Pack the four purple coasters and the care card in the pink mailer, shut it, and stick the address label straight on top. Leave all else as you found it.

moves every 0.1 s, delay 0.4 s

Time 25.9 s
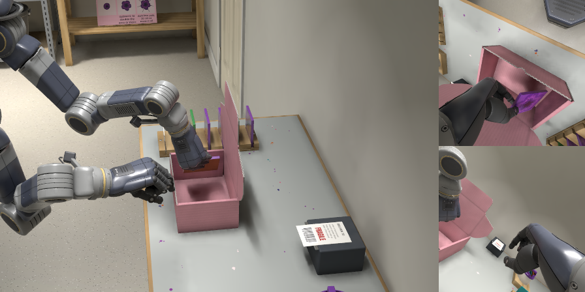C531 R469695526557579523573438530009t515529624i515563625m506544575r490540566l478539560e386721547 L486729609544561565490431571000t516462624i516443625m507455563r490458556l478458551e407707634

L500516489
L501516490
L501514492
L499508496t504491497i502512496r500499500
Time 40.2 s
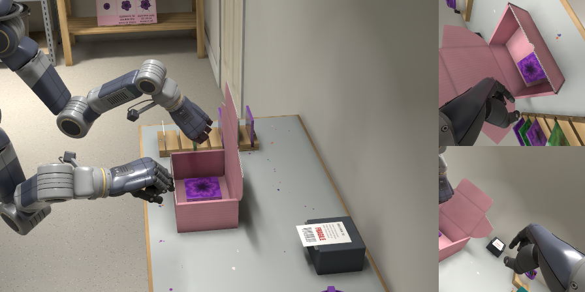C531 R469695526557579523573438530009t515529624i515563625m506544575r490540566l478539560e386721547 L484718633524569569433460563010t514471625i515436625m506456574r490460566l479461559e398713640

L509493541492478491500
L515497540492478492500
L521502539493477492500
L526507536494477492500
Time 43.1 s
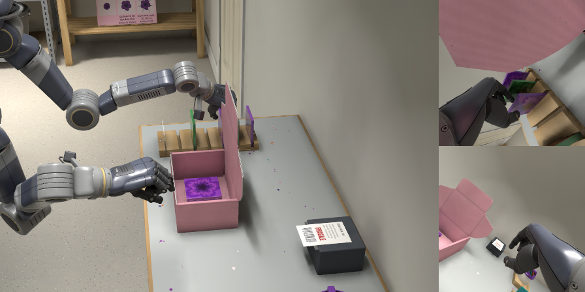C531 R469695526557579523573438530009t515529624i515563625m506544575r490540566l478539560e386721547 L501733678493585552401500487010t514471625i515436625m506456574r490460566l479461559e404709645

Lt500495500i500504500
Lt500494500i500505500
Lt500494500i500505500
Lt501495500i501505500
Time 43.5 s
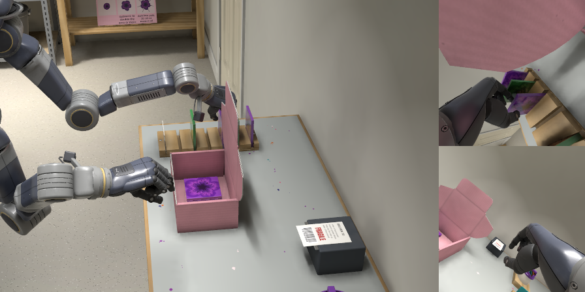C531 R469695526557579523573438530009t515529624i515563625m506544575r490540566l478539560e386721547 L501734678493585552401500487010t514471625i515436625m506456574r490460566l479461559e403709645

Lt501495500i501505500
Lt500495500i500505500
Lt500497499i500503499
Lt501493497i501507497m500500498r500500499l500500499
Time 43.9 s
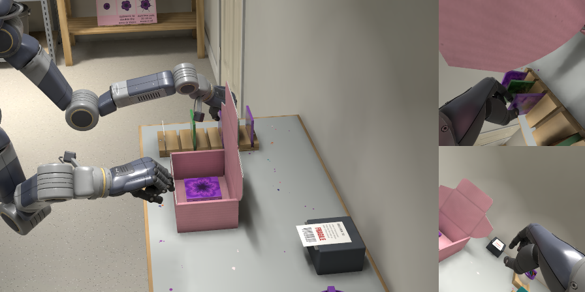C531 R469695526557579523573438530009t515529624i515563625m506544575r490540566l478539560e386721547 L501734678493585552401500487000t515464625i516442626m506456574r490460566l479461559e403709645

Lt501489495i502511495m500500497r500500497l500500497
Lt501488496i502511496
L498497500i502511496m500500497r500500497l501500497
L498488500m500500497r500500497l501499498
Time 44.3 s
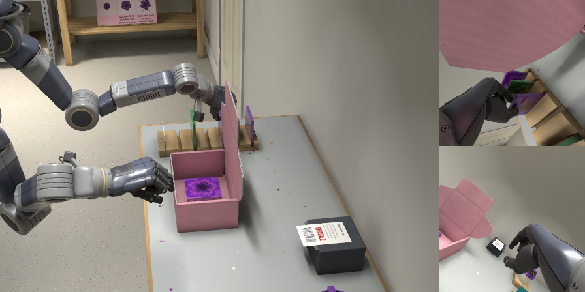C531 R469695526557579523573438530009t515529624i515563625m506544575r490540566l478539560e386721547 L501734678493585552401500487000t515463625i516443626m506456574r490460566l479461559e403709645

L499477500m500500497l501499498
L498465497501502501500m500500497r500500497l500500498
L494457493502505502500
L486457484504512504500m500500497r500499497l500500498
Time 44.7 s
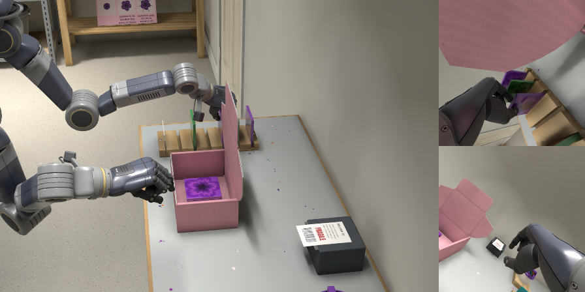C531 R469695526557579523573438530009t515529624i515563625m506544575r490540566l478539560e386721547 L500734678493585552401500487000t515462624i516444625m506456571r490460562l479461556e403709645

L478461475506519507500
L476470470507523508500m500500497
L477478468508524509500m500500497r499499498l500499499
L480486467508524510500
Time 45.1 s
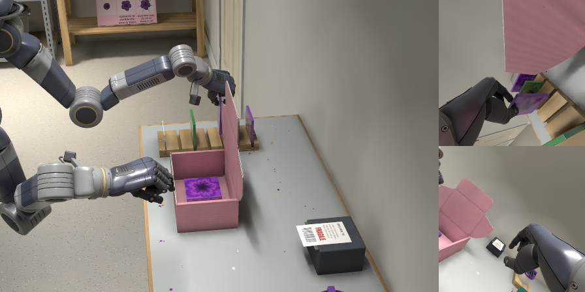C531 R469695526557579523573438530009t515529624i515563625m506544575r490540566l478539560e386721547 L499718676495584555400498493000t515462624i516444625m506456567r490460559l479461553e406707645

L484492465508524511500
L489497463508523511500m500499499r500498499l500499499
L492501461508523511500
L494503459509523511500
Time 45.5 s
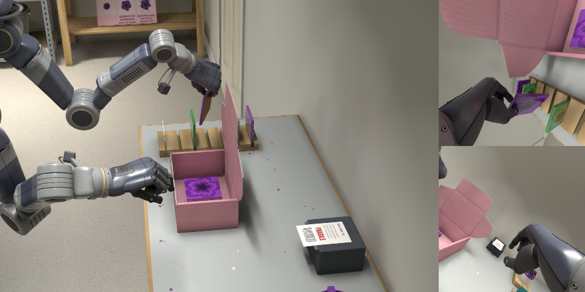C531 R469694526557579523573438530009t515529624i515563625m506544575r490540566l478539560e386721547 L490705663506577564405485527000t515462624i516444625m506455564r490459557l479460552e404709645

L496504459509523511500
L497506459509522511500
L498508459509522511500
L499509459508522511500
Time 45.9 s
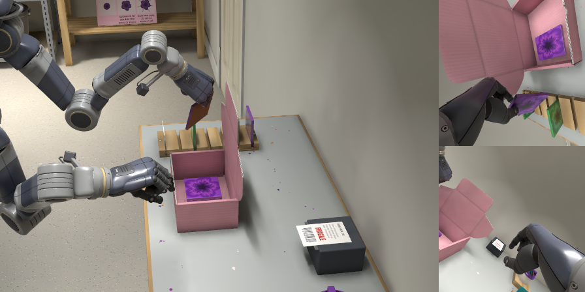C531 R469695526557579523573438530009t515529624i515563625m506544575r490540566l478539560e386721547 L486705646518570569424465555000t515462624i516444625m506455563r490457556l478458551e405709643

L499509459508522511500
L499509461508522510500
L499511465507520509500
L499512475505514507500
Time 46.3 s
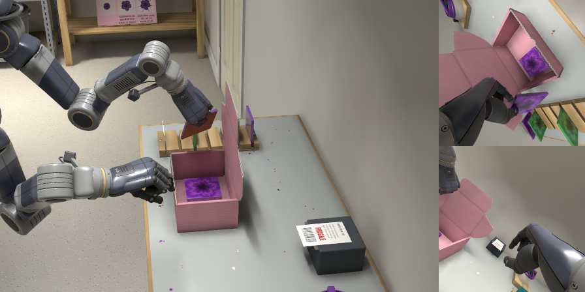C531 R469695526557579523573438530009t515529624i515563625m506544575r490540566l478539560e386721547 L486708625533563570458443571000t515462624i516444625m506454562r490457556l478458551e409705639

L499511485503509504500
L499507494
L498502499500501500500
hold
